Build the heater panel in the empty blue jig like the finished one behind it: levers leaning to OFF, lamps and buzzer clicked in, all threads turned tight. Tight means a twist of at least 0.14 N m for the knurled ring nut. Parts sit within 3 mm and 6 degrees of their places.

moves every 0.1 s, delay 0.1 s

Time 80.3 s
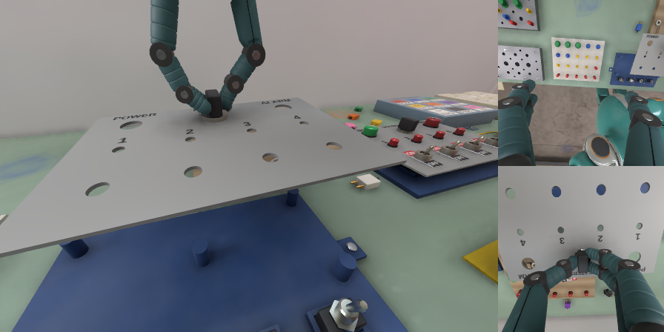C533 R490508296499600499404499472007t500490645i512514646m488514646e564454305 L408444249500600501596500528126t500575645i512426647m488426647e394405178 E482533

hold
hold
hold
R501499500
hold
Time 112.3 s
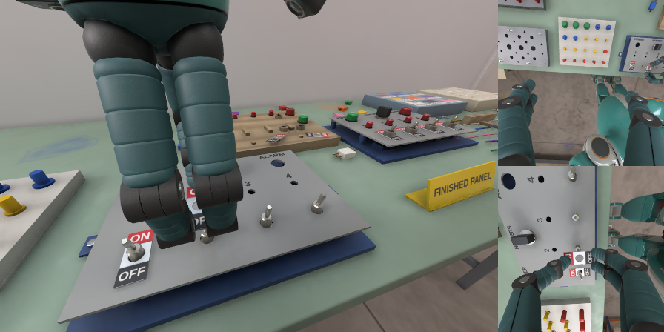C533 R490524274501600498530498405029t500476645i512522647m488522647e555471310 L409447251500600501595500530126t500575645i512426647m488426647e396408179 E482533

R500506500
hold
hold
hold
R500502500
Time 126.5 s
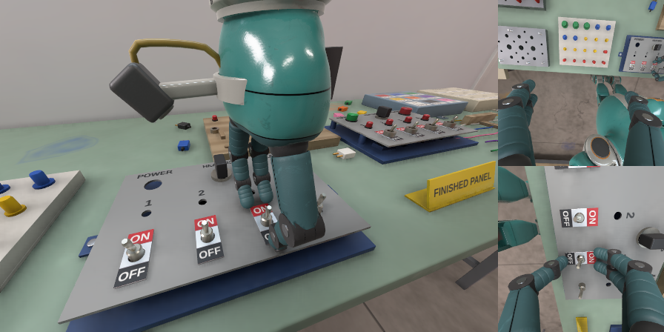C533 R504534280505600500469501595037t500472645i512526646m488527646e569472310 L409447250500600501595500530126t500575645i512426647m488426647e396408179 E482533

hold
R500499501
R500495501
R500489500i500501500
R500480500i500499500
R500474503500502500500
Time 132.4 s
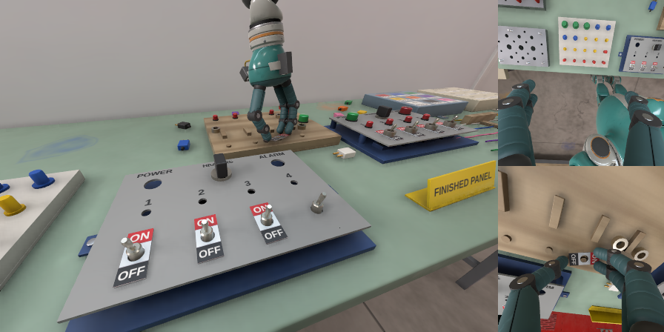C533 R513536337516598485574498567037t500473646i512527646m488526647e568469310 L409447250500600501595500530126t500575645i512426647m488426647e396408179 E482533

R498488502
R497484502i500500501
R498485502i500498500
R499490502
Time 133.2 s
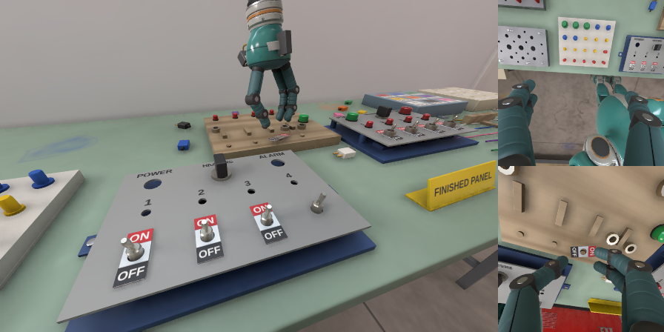C533 R512529339516598485574498567037t500473646i512527647m488526647e567466310 L409447250500600501595500530126t500575645i512426647m488426647e396408179 E482533

R505507501500511500500
R507513500500511500500
R507517499500509500500
R504514499
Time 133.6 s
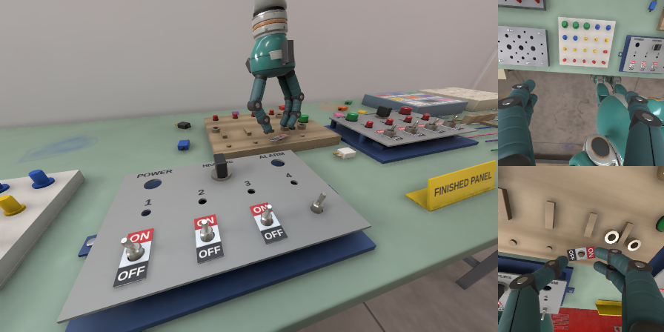C533 R514534338514598483584498555037t500473646i512527647m488526647e569469310 L409447250500600501595500530126t500575645i512426647m488426647e396408179 E482533

R502508499
R500503499
hold
hold
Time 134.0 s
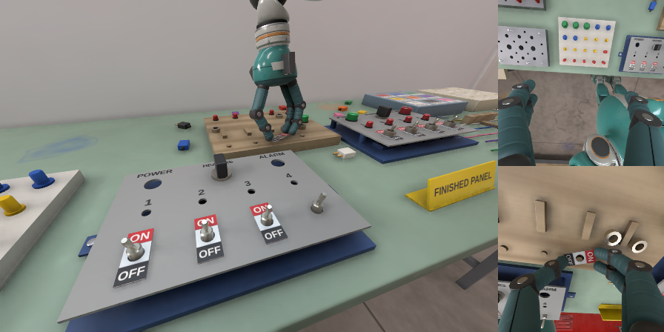C533 R515536338514598483584498554037t500473646i512527646m488526647e570470310 L409447250500600501595500530126t500575645i512426647m488426647e396408179 E482533

Rt500504500i500497500m500497500
Rt500505500i500490500m500495500
Rt500505500
Rt500505500i500495500m500495500
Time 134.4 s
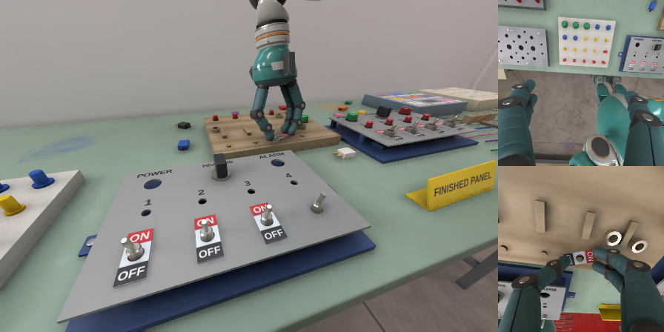C533 R515536338514598483584497554030t500476646i512522647m488524647e570470310 L409447250500600501595500530126t500575645i512426647m488426647e396408179 E482533

Rt500502500i500499500m500499500
R500502500499500500500t500505498i500497499m500496499
Rt500508497i500494498m500494498
Rt500510497i500493498m500492498
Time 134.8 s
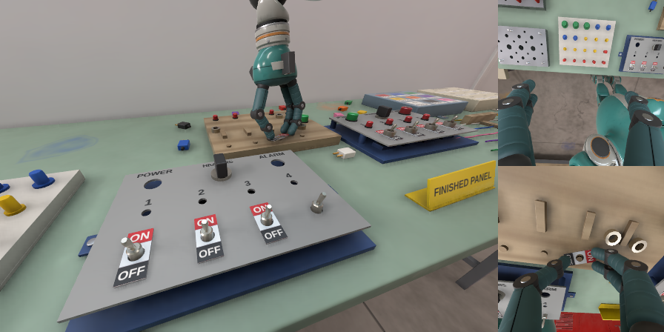C533 R515536338514597483584498554030t500476646i512522647m488523647e570470310 L408447250500600501595500530126t500575645i512426647m488426647e396408179 E482533

hold
hold
R500497500
R500490500
R500478500
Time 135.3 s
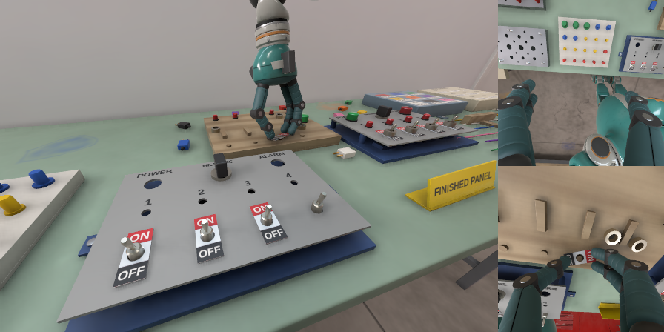C533 R515534338514597482584498554030t500476646i512523647m488523647e570469310 L408447251500600501595500530126t500575645i512426647m488426647e396408179 E482533

R500470498e502482500
R500468492500496501500
R501469484500490502500
R502477470500481504500
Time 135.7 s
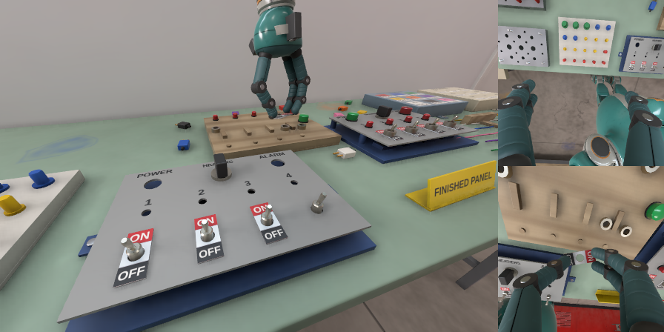C533 R515521334513598484580499560030t500476646i512523647m488523647e573462310 L408447250500600501595500530126t500575645i512426647m488426647e396408179 E482533

R502485457500474506500
R503493446500468507500
R504498440500464507500
R504501437500462507500e519497493
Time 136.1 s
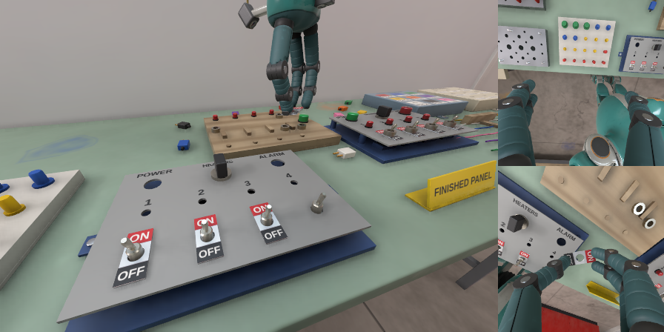C533 R516517312510599491544504590030t500476646i512523647m488523647e584460307 L409447250500600501595500530126t500575645i512426647m488426647e396408179 E482533

R503502438500462506500
R503505445501466504500
R502511454501471503500
R501516469500481503500
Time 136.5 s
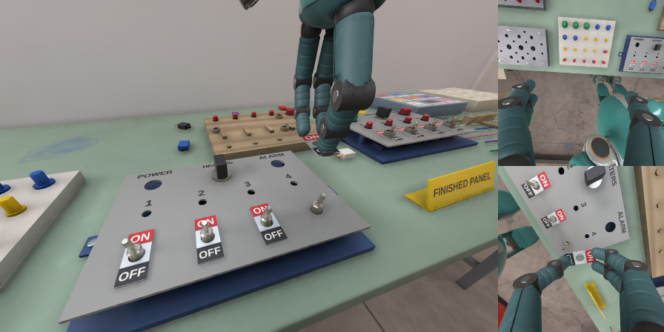C533 R518519288506600497494503600030t500476646i512523647m488523647e587461306 L408448250500600501595500530126t500575645i512426647m488426647e396408179 E482533

R501519482500489502500
R501516492500495500500
R500511497
R499506500
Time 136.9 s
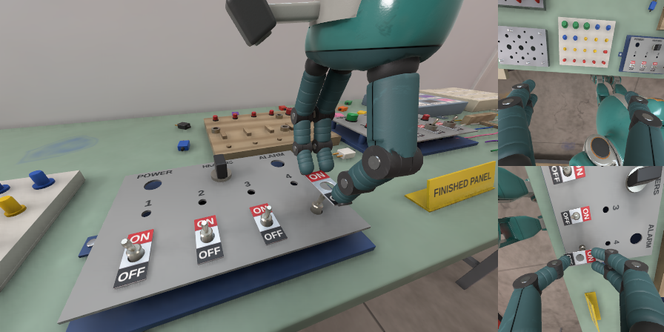C533 R518526283505600498483503599030t500476646i512523647m488523647e586465306 L409447250500600501595500530126t500575645i512426647m488426647e396408179 E482533

hold
hold
hold
R501501500500500503500
R501503500501500504500
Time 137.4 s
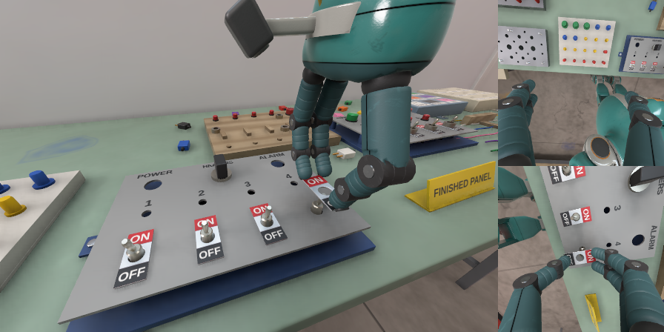C533 R518526283504600498484503599030t500476646i512523647m488523647e588465306 L408447250500600501595500530126t500575645i512426647m488426647e396408179 E482533

R501506500501500503500
R500510501500500502500
R500511502
R500510502
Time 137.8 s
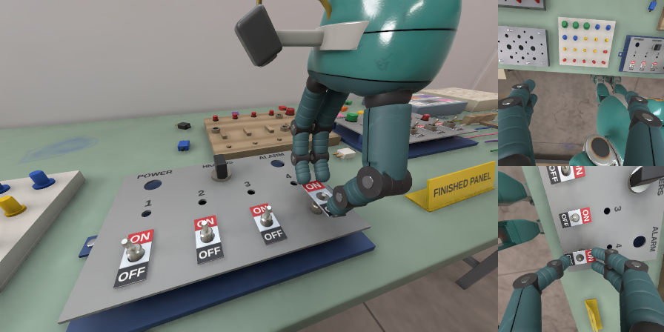C533 R518530284500600498484502599030t500476646i512523647m488523647e590468305 L408448250500600501595500530126t500575645i512426647m488426647e396408179 E482533

R499508501
R500507500
R500506500
R500504500
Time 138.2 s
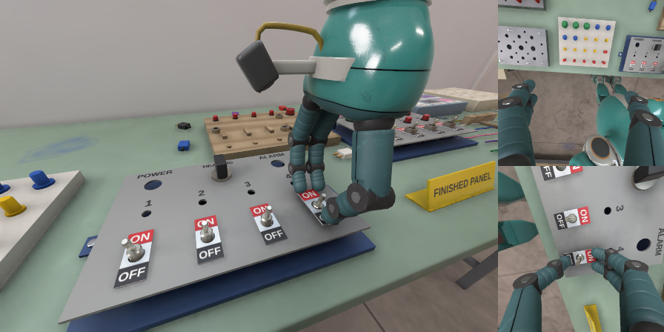C533 R518533284500600498484502599030t500476646i512523647m488523647e590470305 L408448250500600501595500530126t500575645i512426647m488426647e396408179 E482533

R500502500
hold
hold
Rt500509497
Rt500506498i500495499m500495498
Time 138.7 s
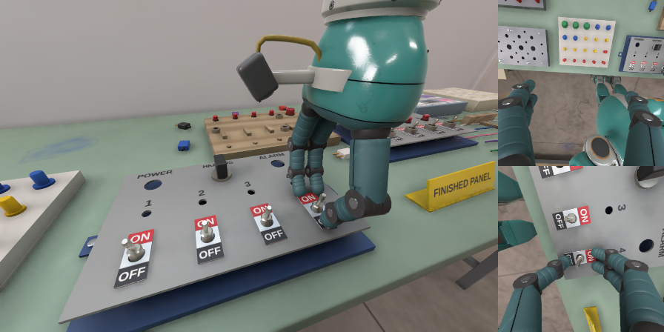C533 R518534284500600499484501599030t500476646i512523647m488523647e590470305 L409448250500600501595500530126t500575645i512426647m488426647e396408179 E482533

Rt500500499i500500499m500500499
Rt500497500i500503500m500503500
Rt500496500i500504500m500504500
hold
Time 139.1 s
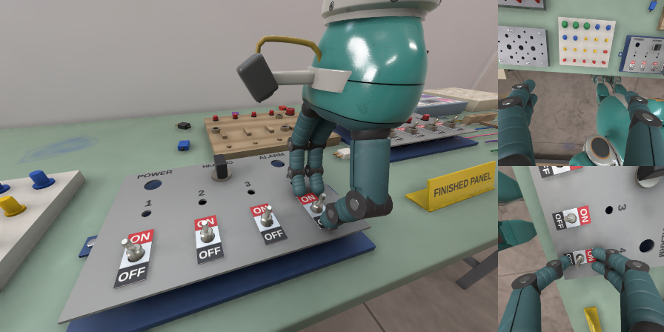C533 R518534284500600498484502599033t500474645i512525646m488524647e590470305 L409447250500600501595500530126t500575645i512426647m488426647e396408179 E482533

Rm500503500
Rm500503500
hold
hold
R500493500m500501500
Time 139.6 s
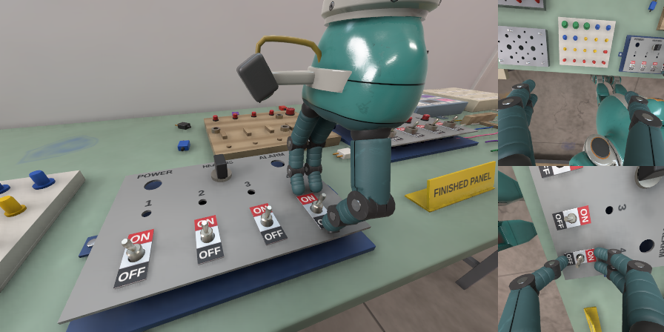C533 R518534284500600498484502599038t500472646i512526647m488528647e590470305 L409447250500600501595500530126t500575645i512426647m488426647e396408179 E482533

R500484500
R500472500m500499500
R500464499
R500469499
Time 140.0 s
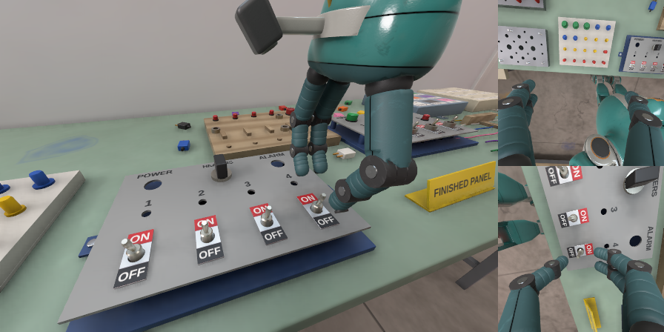C533 R518523284500600499484501599038t500472646i512526647m488528647e590463305 L409447250500600501595500530126t500575645i512426647m488426647e396408179 E482533

R500479500m500499500
R500490501
hold
hold
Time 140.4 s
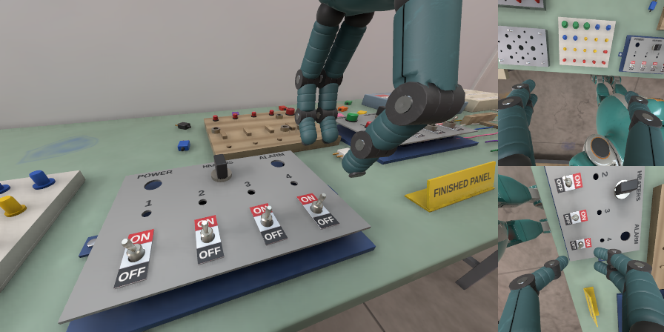C533 R518517284500600498484502599037t500472646i512526647m488527647e590460305 L409448250500600501595500530126t500575645i512426647m488426647e396408179 E482533

hold
Rt500493502i500507502m500506502
Rt500478505i500522504m500522504
Rt500465502i500535502m500535502
Rt500462498i500535499m500535499
Ri500527496m500527496
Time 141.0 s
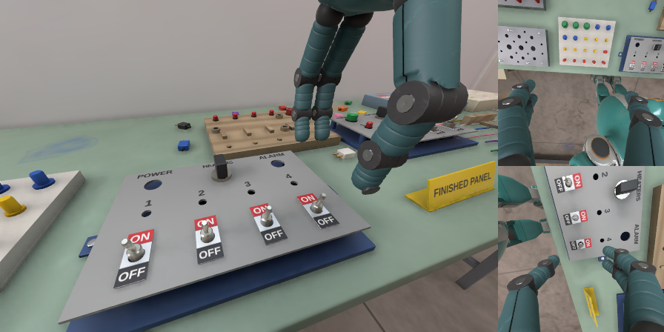C533 R518517284500600498484501599091t500445650i512553651m488553651e590460305 L409447250500600501595500530126t500575645i512426647m488426647e396408179 E482533

Rt500486496
Rt500494498
Rt500498499
Rt500504500i500497500m500497500
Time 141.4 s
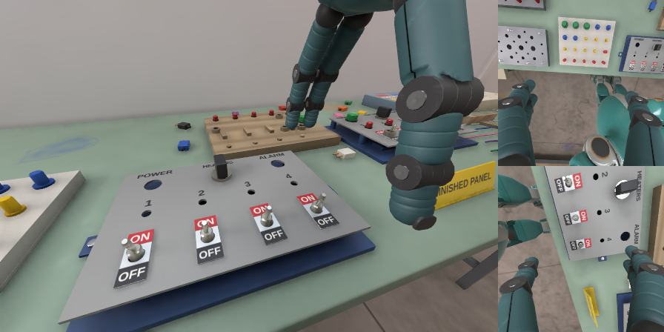C533 R518517284500600498484502599126t500425646i512573647m488573647e590460305 L409447250500600501595500530126t500575645i512426647m488426647e396408179 E482533

R499500502t500512500i500489500m500489500
R497500505500501500500t500512500i500489500m500489500
R494500509t500510499i500490499m500490499
R491500514500502500500t500507499i500490499m500490499
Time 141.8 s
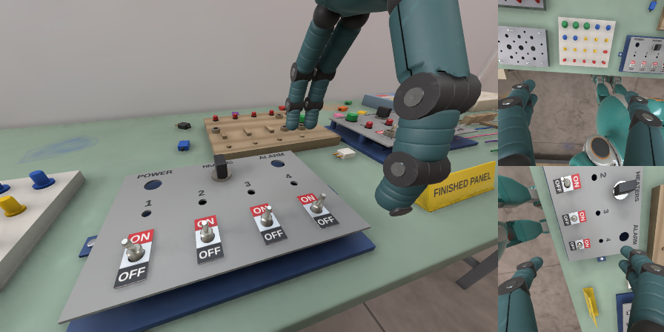C533 R518517285500600498484502599111t500436646i512564647m488564647e589460305 L409447250500600501595500530126t500575645i512426647m488426647e396408179 E482533

R489500517500502500500t500505500i500489500m500489500
R489500519501502500500t500505500i500488500m500488500
R488500520501503500500t500506500i500488498m500488498e491498503
R488500520500503500500t500508500i500488494m500488494
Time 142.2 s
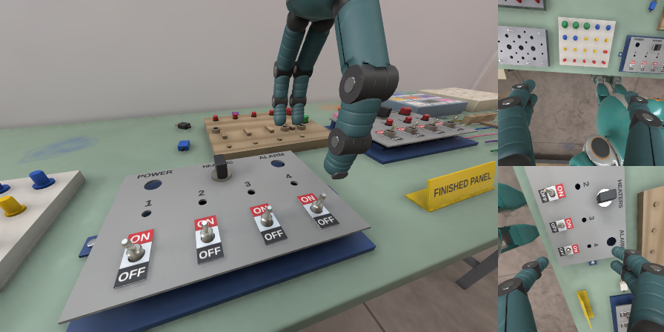C533 R512517293500600499488501599088t500444646i512549647m488549647e585461306 L409448250500600501595500530126t500575645i512426647m488426647e396408179 E482533

R488500520500503500500t500508500i500487487m500487487
R488500520501503500500t500509498i500488486m500488486
R488500520501502500500t500509494i500490490m500490490
R487500521500502500500t500509491i500490496m500490496
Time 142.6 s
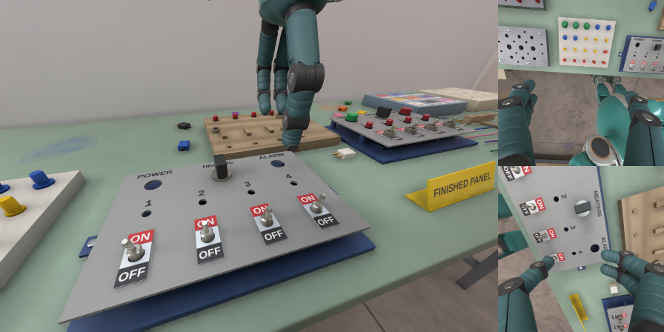C533 R507517302500600499492501600060t500455645i512531633m488531633e580461308 L409448250500600501595500530126t500575645i512426647m488426647e396408179 E482533

R487500521500503500500t500511488i500494499m500494499
R488500520501503500500t500511489i500495500m500495500
R488500520501503500500t500509493i500495500m500495500
R487500520t500506497
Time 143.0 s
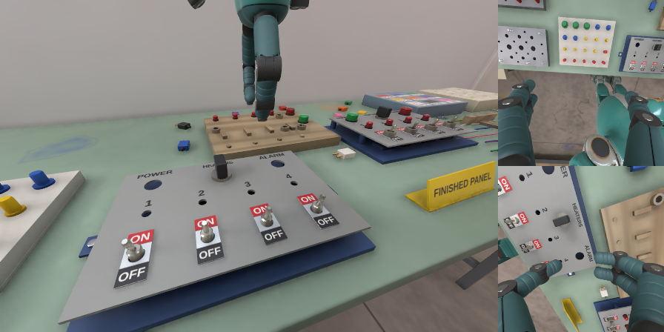C533 R501517312500600499496501600038t500469631i512524631m488524631e574462309 L409448250500600501595500530126t500575645i512426647m488426647e396408179 E482533

R487500520500502500500t500505500
R488500520501503500500t500505500
R488500520501503500500
R488499520501503500500t500504499i500498499m500498499
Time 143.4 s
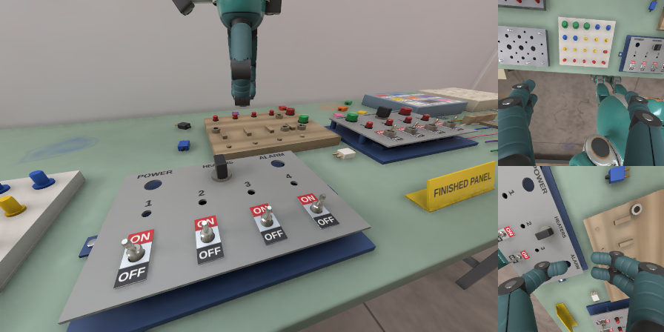C533 R496517320500600499500501600028t500475630i512520631m488520631e568463310 L409448250500600501595500530126t500575645i512426647m488426647e396408179 E482533

R488500520500503500500t500500499i500499500m500499500
R488500520500503501500t500502499i500498499m500498499
R487500520501502501500t500502500i500501500m500501500
R487500520501502500500t500502501
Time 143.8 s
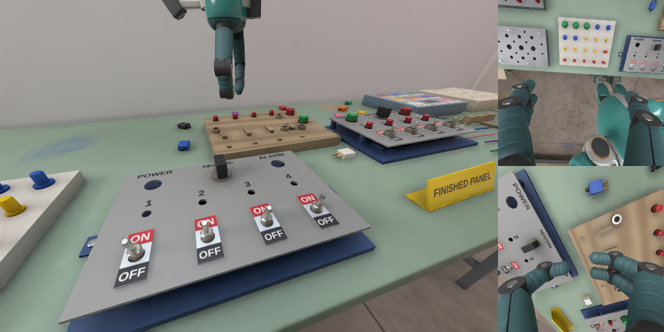C533 R490517329500600499504501600024t500478628i512519630m488519630e561463310 L409448250500600501595500530126t500575645i512426647m488426647e396408179 E482533

R488500520501503500500e481496500
R488500520501503500500
R488500520500503500500
R488501519500502500500
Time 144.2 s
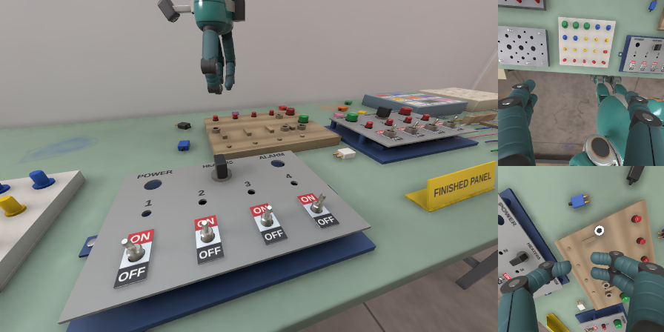C533 R485517338500600500508500600024t500479629i512520630m488520630e552462310 L409447250500600501595500530126t500575645i512426647m488426647e396408179 E482533

R489505517501502500500
R491510515501502500500
R494518511
R496525506
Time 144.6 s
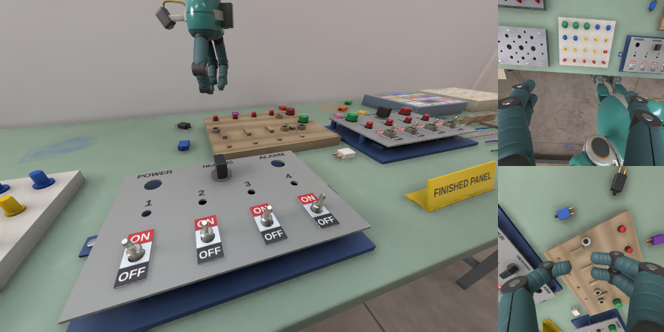C533 R480520346500600500511500599024t500479629i512520630m488520630e544465309 L409447250500600501595500530126t500575645i512426647m488426647e396408179 E482533

R498528502
R500526501
R500520500
R500512500
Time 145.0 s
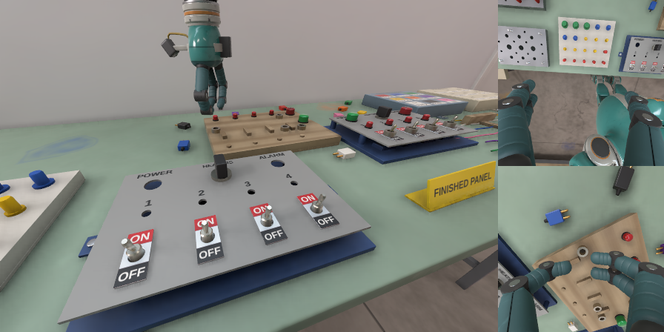C533 R480532347500600500511500599024t500479629i512520630m488520630e543471308 L409447250500600501595500530126t500575645i512426647m488426647e396408179 E482533

R500506500
hold
hold
hold
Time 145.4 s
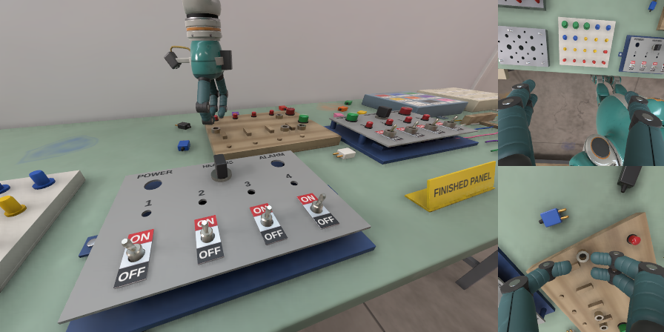C533 R479534347500600500511500599024t500479629i512520630m488520630e543472308 L409447250500600501595500530126t500575645i512426647m488426647e396408179 E482533

R500504500500501500500
R500509500
R500514501
R500516501
R500512500
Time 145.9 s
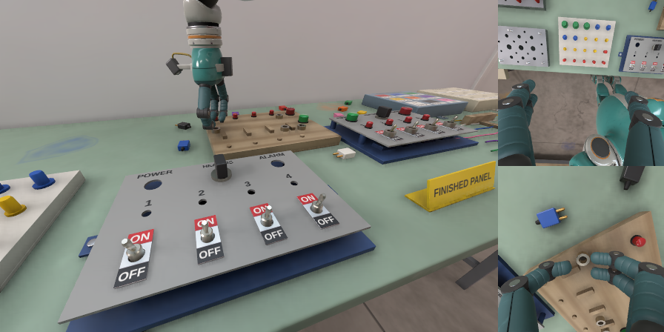C533 R479538347500600500512500599024t500479629i512520630m488520630e542475308 L409447250500600501595500530126t500575645i512426647m488426647e396408179 E482533

R500506500
hold
R500501500
hold
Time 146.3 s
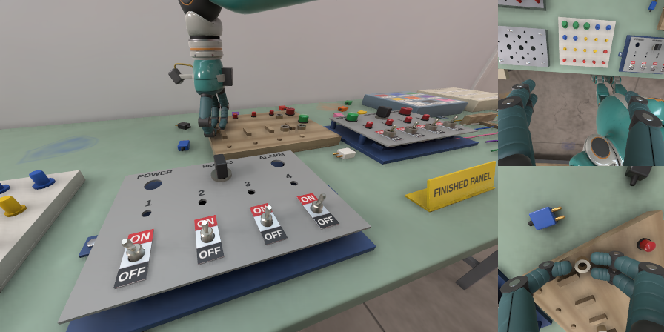C533 R479541347500600500512500599024t500479629i512520630m488520630e542475308 L409447250500600501595500530126t500575645i512426647m488426647e396408179 E482533

hold
Rt500504500i500496500m500496500
Rt500505500
Ri500495500m500495500
Rt500503500i500495500m500495500
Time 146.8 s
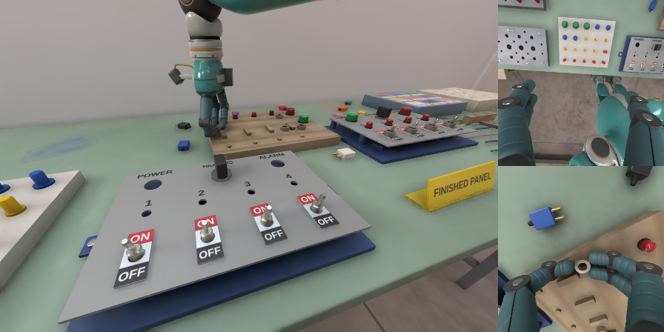C533 R479541347500600500512500599016t500483629i512517630m488517630e542475308 L409447250500600501595500530126t500575645i512426647m488426647e396408179 E482533

Rt500502500i500495500
Rt500498500i500495500m500501500
R500501500t500500499i500500499m500499500
R500502500t500503498i500500499m500498499
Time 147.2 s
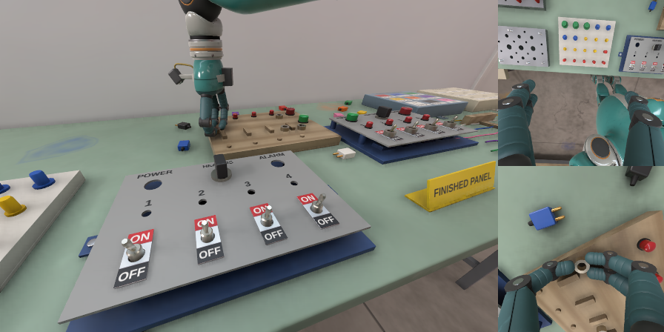C533 R479541347500600500512500599015t500482630i512513631m488515631e542475308 L409447250500600501595500530126t500575645i512426647m488426647e396408179 E482533

Rt500502498m500498499
R500502500t500502499
Rt500501500
Rm500498500
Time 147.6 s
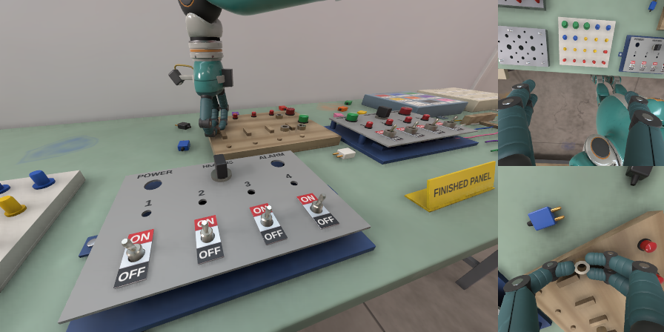C533 R479541347500600500512500599013t500484629i512514630m488515630e542476308 L409447250500600501595500530126t500575645i512426647m488426647e396408179 E482533

Rt500502500i500499500
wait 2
R500496500t500502499m500497499
R500490500i500498499
R500480500t500503499
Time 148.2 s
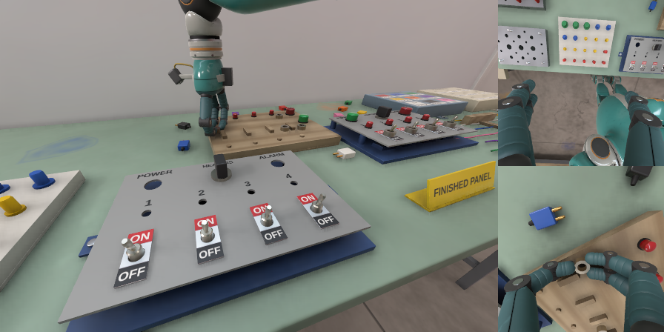C533 R479539347500600500512500599013t500484629i512513630m488515631e542475308 L408448251500600501595500530126t500575645i512426647m488426647e396408179 E482533

R500472500m500496499
R500465499500499500500
R500462498500497500500
R500467495500490500500
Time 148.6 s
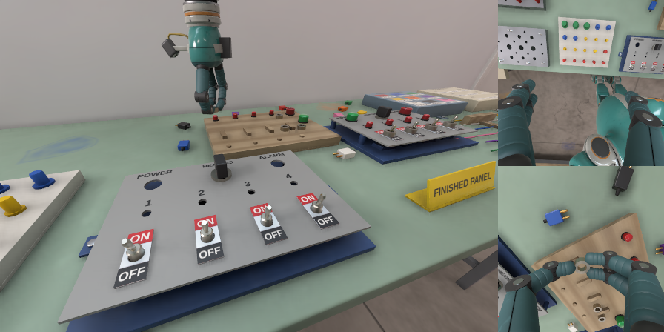C533 R479525347500600500510500599012t500484629i512513630m488515631e544468309 L409447250500600501595500530126t500575645i512426647m488426647e396408179 E482533

R499475490500482500500
R499484485500473499500e506489501
R499492481499464499500e507493501
R498498478499459499500e508499501
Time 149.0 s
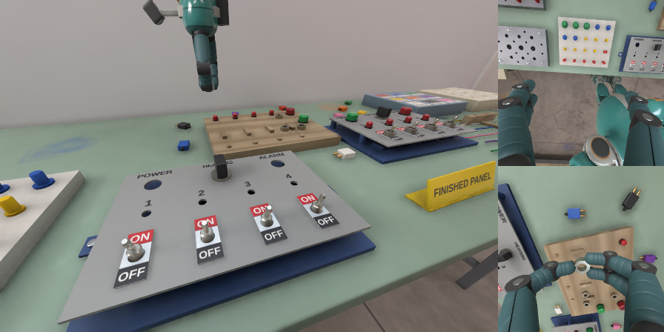C533 R479517342500600501478499598012t500484629i512513630m488515631e546464309 L409447250500600501595500530126t500575645i512426647m488426647e396408179 E482533

R498500477500457500500e509501501
R498500476500456500500e508500501
R499500476499456500500
R499501476499456499500
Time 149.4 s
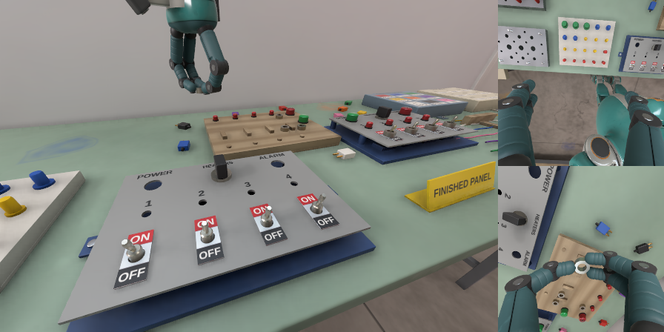C533 R479517330500600500418500557012t500484629i512513630m488515631e550464310 L409448250500600501595500530126t500575645i512426647m488426647e396408179 E482533

R498500477500456499500
R498500477500457500500
R498500476499456500500
R498500476499456499500e501498500
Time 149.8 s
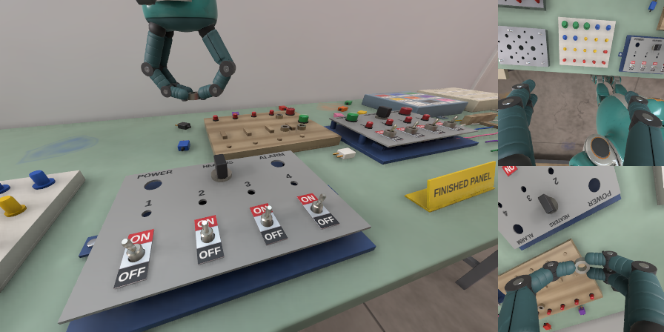C533 R478517319500600500400500493012t500484629i512513630m488515631e551464310 L409447250500600501595500530126t500575645i512426647m488426647e396408179 E482533

R498500477500456499500
R499500477500456500500
R499500476499456500500t500502500i500499500m500496498
R499500476499456500500
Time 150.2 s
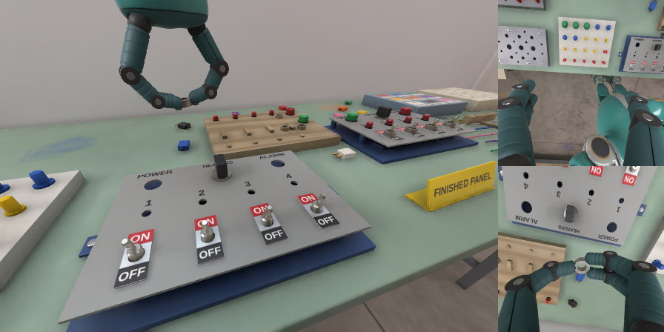C533 R477517309500600500427500432013t500484629i512513630m488515631e551464310 L409447250500600501595500530126t500575645i512426647m488426647e396408179 E482533

R498500477500457499500
R498500476500456499500
R498500476499456500500e496498499
R499500476499456500500
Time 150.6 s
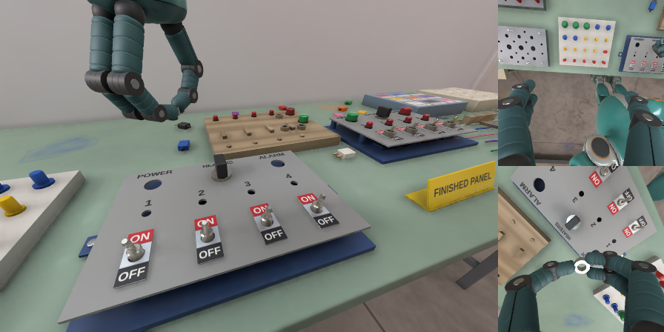C533 R477517298500600500484500401013t500484630i512513630m488515631e550465310 L408447250500600501595500530126t500575645i512426647m488426647e396408179 E482533

R499500477500456500500
R498501476500456500500t500503499i500498499m500495497
R498500476500456500500
R498500476500456500500
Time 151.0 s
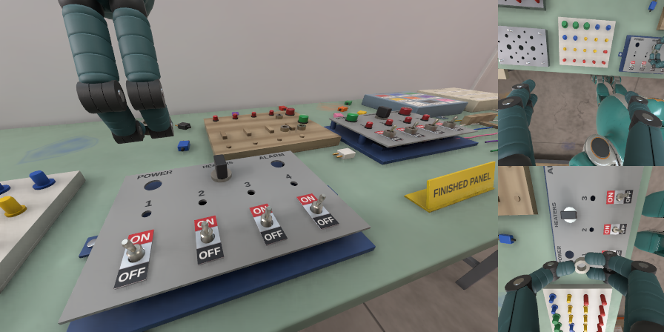C533 R476517288500600500549500413013t500484630i512513630m488514631e547465309 L408448250500600501595500530126t500575645i512426647m488426647e396408179 E482533

R498500477500456500500
R499500477500456500500
R499500476500456500500
R498502477500458499500
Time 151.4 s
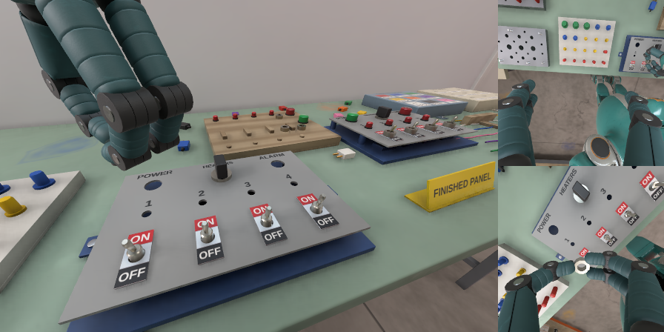C533 R476517277500600500593500463013t500484630i512513630m488514631e543466308 L409448250500600501595500530126t500575645i512426647m488426647e396408179 E482533

R498505479500462499500
R499512484500470500500
R499518489500478500500
R500522494500488500500e498510499
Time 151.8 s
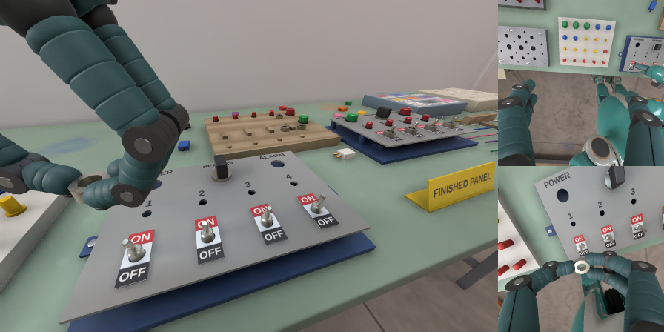C533 R475522270500600500600500509013t500484630i512513630m488514631e539469307 L409448250500600501595500530126t500575645i512426647m488426647e396408179 E482533

R500523497500495500500e501510500
R500519499
R500512500
R500505501
